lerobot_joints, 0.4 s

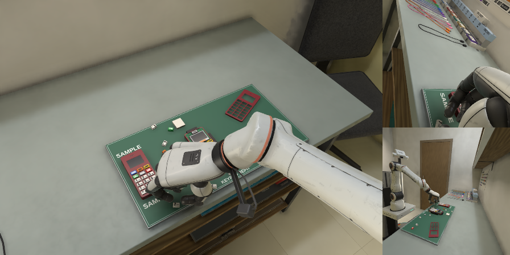R joints 3 -4 120 32 55 -96, 538 110 26, 4 5 -100, 63 78 6, 4, tips 24 48 155, 26 85 156, 9 61 105, -14 57 94, -30 56 85. Torso joints 331. Base. Camera 262 267 688, 53 -35 -77, -50 -86 5
{"j1.pos": 2.9, "j2.pos": -3.7, "j3.pos": 120.4, "j4.pos": 31.8, "j5.pos": 54.7, "j6.pos": -96.4, "grip.pos": 3, "thumb_x.pos": 23.9, "thumb_y.pos": 48.5, "thumb_z.pos": 154.6, "index_x.pos": 25.7, "index_y.pos": 85.5, "index_z.pos": 156.2, "middle_x.pos": 8.9, "middle_y.pos": 61.4, "middle_z.pos": 104.9, "ring_x.pos": -13.7, "ring_y.pos": 57.4, "ring_z.pos": 93.5, "little_x.pos": -30.4, "little_y.pos": 55.5, "little_z.pos": 84.7, "t1.pos": 331.4, "forward.pos": 0.0, "left.pos": 0.0, "turn_left.pos": 0.0}

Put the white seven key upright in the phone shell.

{"j1.pos": 2.7, "j2.pos": -3.7, "j3.pos": 121.5, "j4.pos": 33.4, "j5.pos": 53.2, "j6.pos": -96.9, "grip.pos": 2, "thumb_x.pos": 23.9, "thumb_y.pos": 48.5, "thumb_z.pos": 154.6, "index_x.pos": 25.6, "index_y.pos": 85.5, "index_z.pos": 156.2, "middle_x.pos": 8.8, "middle_y.pos": 61.5, "middle_z.pos": 105.1, "ring_x.pos": -13.7, "ring_y.pos": 57.5, "ring_z.pos": 93.5, "little_x.pos": -29.5, "little_y.pos": 55.1, "little_z.pos": 84.2, "t1.pos": 331.4, "forward.pos": 0.0, "left.pos": 0.0, "turn_left.pos": 0.0}
